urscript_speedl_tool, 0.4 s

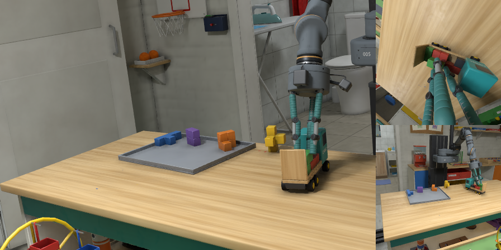R 232 445 1451, -17 92 -36, -55 21 81, 29. Base. Camera 533, -3 23 97, 99 12 0

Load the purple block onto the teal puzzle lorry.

speedl(in_tool([0.000, 0.000, 0.000, 0.00, 0.00, 0.00]), a=5)
rq_move(177)
set_base([0.000, 0.000, 0.000])
